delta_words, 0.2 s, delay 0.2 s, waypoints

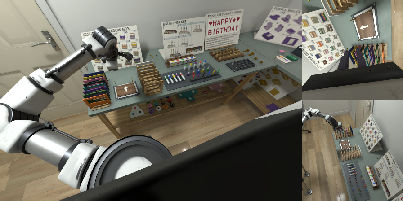R -203 398 506, -17 87 46, 14 48 -86, 22. Base. Camera 642, 0 82 57, 100 0 0

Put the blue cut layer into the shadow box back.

R left 5 down 24 near 27 tipnear 25 ccw 7 tipright 12 B500500500
